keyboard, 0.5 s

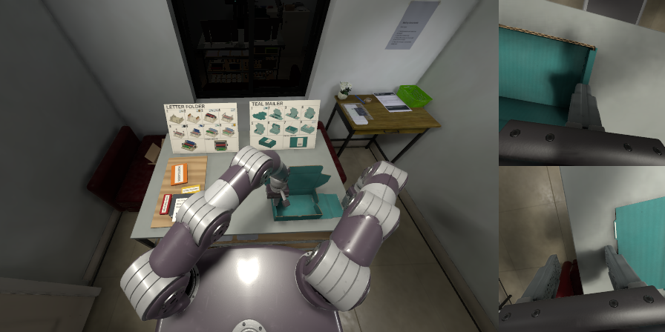R 527 858 410, 3 99 -10, -100 2 -6, 66. L 125 793 386, 2 100 -9, -100 1 -8, 0. Base. Camera 872, 0 79 61, 100 0 0

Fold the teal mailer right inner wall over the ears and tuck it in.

R> a14 r16 s1 k1 e2 j10
